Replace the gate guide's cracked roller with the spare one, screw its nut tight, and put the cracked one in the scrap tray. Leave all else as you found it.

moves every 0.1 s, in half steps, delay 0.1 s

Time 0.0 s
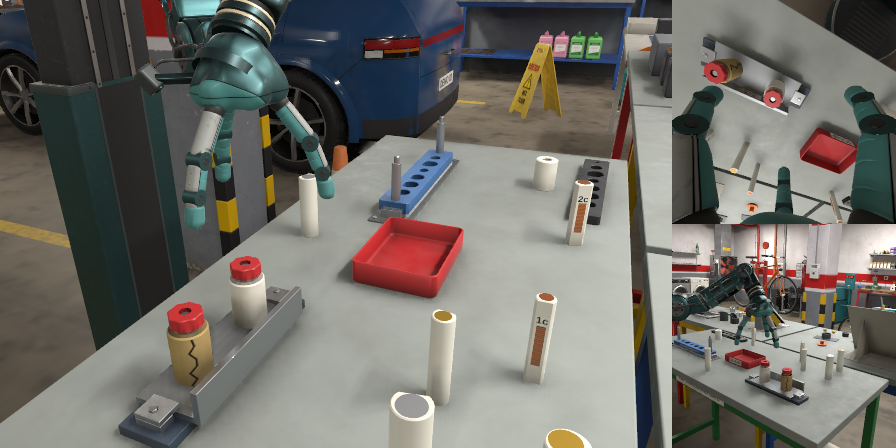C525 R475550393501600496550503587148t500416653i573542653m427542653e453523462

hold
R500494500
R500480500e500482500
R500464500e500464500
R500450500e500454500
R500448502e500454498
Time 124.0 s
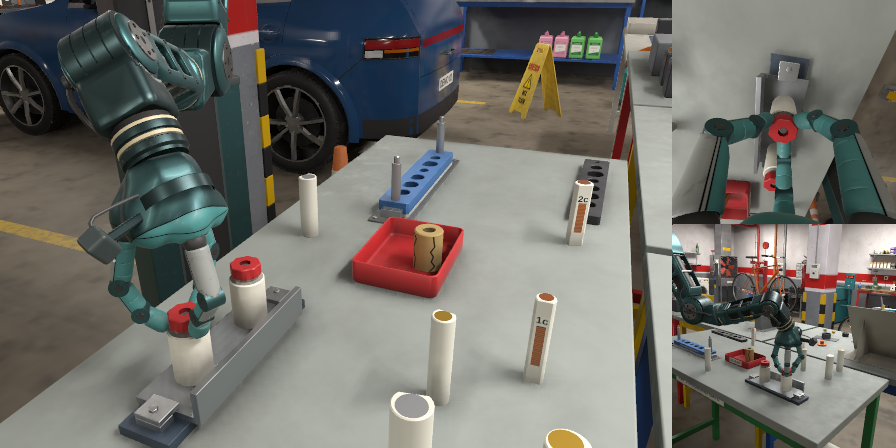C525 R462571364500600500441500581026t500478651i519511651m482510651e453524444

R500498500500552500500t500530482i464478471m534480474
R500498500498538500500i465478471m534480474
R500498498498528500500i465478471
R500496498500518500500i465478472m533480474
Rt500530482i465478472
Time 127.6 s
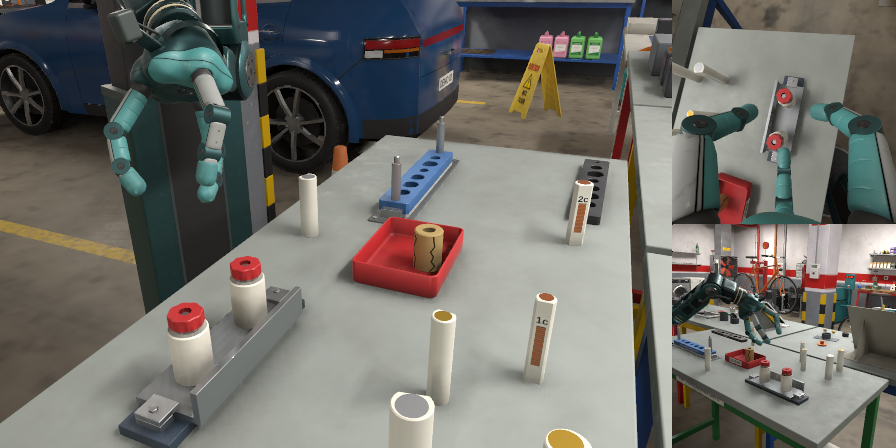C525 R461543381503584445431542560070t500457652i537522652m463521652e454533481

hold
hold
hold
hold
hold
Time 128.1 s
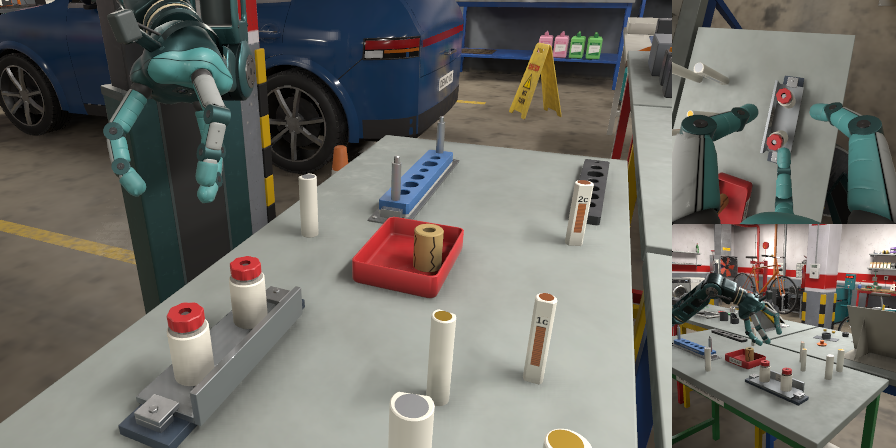C525 R461543381503584446431542560070t500457652i537522652m463521652e454533481

hold
hold
hold
hold
hold
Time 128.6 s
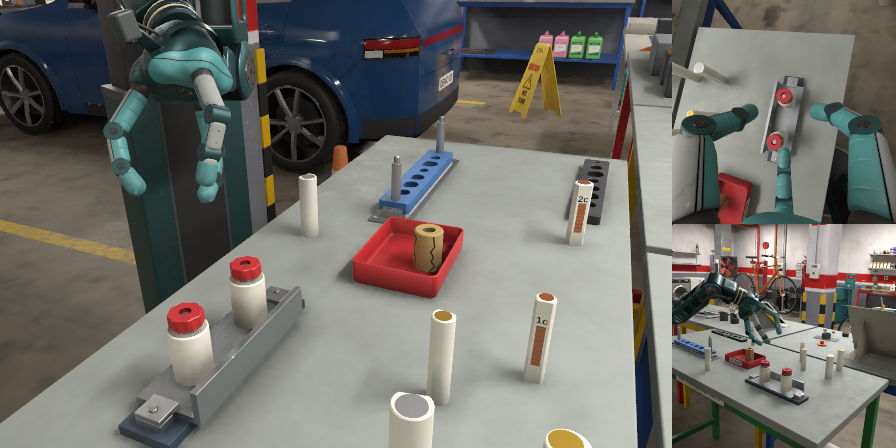C525 R461543381503584445431542560070t500457652i537522652m463521652e454533481

done
